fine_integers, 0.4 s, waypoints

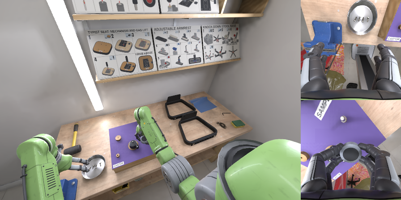R 511 -163 162, 0 0 -100, -77 -64 0, 34, tips 19 -25 145, 18 26 145, -18 26 145, -18 -26 145. L 445 253 227, 0 0 -100, 0 -100 0, 126, tips 18 74 147, 18 -74 147, -18 -74 147, -18 74 147. Base. Camera 111 -34 850, 71 -31 -63, -40 -92 0
51055,-16257,16228,28440,-13291,65,3410,1915,-2459,14517,1842,2551,14530,-1842,2597,14543,-1842,-2605,14521,44451,25270,22651,-31414,-2,12,12610,1842,7401,14657,1842,-7406,14654,-1842,-7406,14654,-1842,7408,14653,0,0,0

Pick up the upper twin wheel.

53785,-8939,16228,30858,-5702,35,1954,1826,532,13139,1842,-1698,12242,-1842,-1719,12255,-1842,1606,12322,44562,25341,22562,-31422,-2,4,12610,1842,7401,14657,1842,-7408,14653,-1842,-7408,14653,-1842,7408,14653,0,1,-1
